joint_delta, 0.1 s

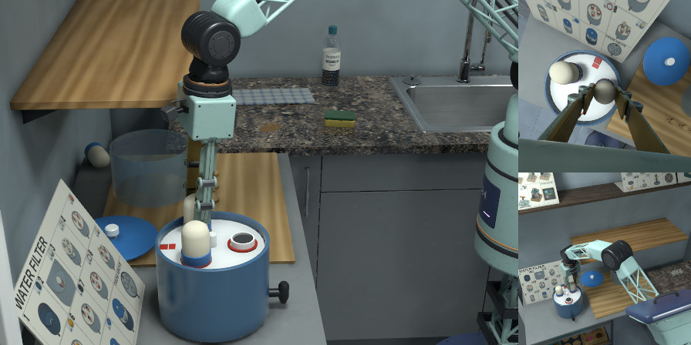R joints -26 45 77 -1 52 9, 885 408 210, 10 3 -99, 31 -95 0, 51. Torso joints 216. Camera 837 1749 946, -5 -89 -45, -100 5 0

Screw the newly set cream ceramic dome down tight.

R494503494478510694488
